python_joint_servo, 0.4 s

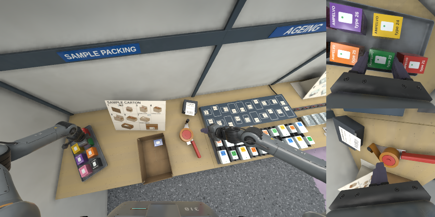R joints 37 75 -79 116 -28 -13 -6, 372 -276 983, 30 41 -86, -82 -34 -45, 0. L joints 63 63 -122 73 -44 -7 49, 305 591 855, -14 21 -97, 83 56 0, 63. Torso joints 623. Base. Head 0 67. Camera 218 0 1731, 39 0 -92, 0 -100 0
right.servo_j([0.642, 1.317, -1.373, 2.022, -0.487, -0.221, -0.101])
right.gripper.move(0.000)
left.servo_j([1.097, 1.102, -2.128, 1.267, -0.765, -0.126, 0.857])
left.gripper.move(0.063)
torso.move(0.623)
base.move(0.000, 0.000, 0.000)
head.move(0.001, 1.170)

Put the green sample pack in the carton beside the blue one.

right.servo_j([0.642, 1.318, -1.373, 2.022, -0.487, -0.220, -0.101])
left.servo_j([1.224, 1.238, -2.092, 1.454, -0.906, -0.201, 0.841])
left.gripper.move(0.056)
